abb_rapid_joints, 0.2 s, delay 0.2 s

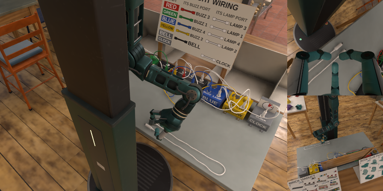R joints 81 -10 90 -31 -97 -118, 61 -126 50, 3 55 -83, 88 38 28, 23, tips 0 -20 137, 17 10 137, -17 10 137. Torso joints 808. Base. Camera -417 -411 781, 57 43 -70, 60 -80 1
MoveAbsJ [81.1,-9.8,90.3,-30.8,-97.1,-118.0], vmax, fine, tool0;
g_MoveTo 23.0;
Set_thumb [0.0,-19.6,136.8];
Set_index [17.3,10.0,136.5];
Set_middle [-17.1,9.9,136.5];
Set_torso [808.4];
Set_base [0.0,0.0,0.0];

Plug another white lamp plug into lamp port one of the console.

MoveAbsJ [79.2,-12.0,84.0,-29.9,-90.7,-112.1], vmax, fine, tool0;
g_MoveTo 22.7;
Set_thumb [0.0,-19.1,136.5];
Set_index [16.9,10.1,136.4];
Set_middle [-17.1,9.6,136.5];
Set_base [0.1,0.0,0.0];
